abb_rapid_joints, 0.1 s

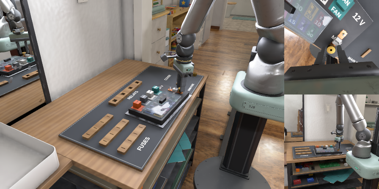R joints 41 27 -42 140 44 26 108, 103 -318 71, 0 0 -100, -76 -65 0, 30. Torso joints 481. Base. Camera 948 -71 521, -77 -41 -49, -47 88 0
MoveAbsJ [40.9,27.0,-41.9,140.1,44.3,25.6,108.3], vmax, fine, tool0;
g_MoveTo 30.5;
Set_torso [480.8];
Set_base [0.0,0.0,0.0];

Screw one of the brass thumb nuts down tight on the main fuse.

MoveAbsJ [46.3,25.0,-35.8,140.1,38.2,23.6,87.9], vmax, fine, tool0;
Set_base [-0.1,0.0,0.0];
